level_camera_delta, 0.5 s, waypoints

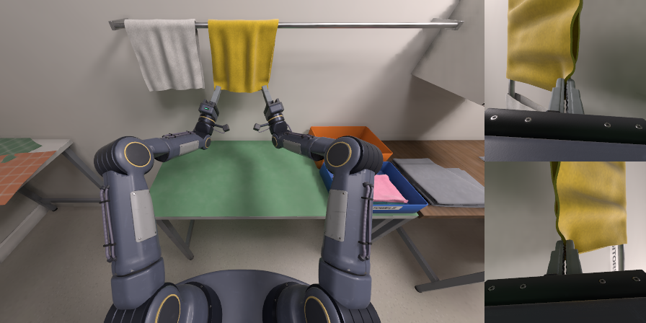R 94 269 694, -33 -63 70, 0 -74 -67, 3. L -100 268 687, 32 -63 70, 0 74 67, 3. Base. Head 0 45. Camera 623, 0 71 70, 100 0 0

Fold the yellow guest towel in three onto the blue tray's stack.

R501493486489498499497 L499494489488501501497 B500500500
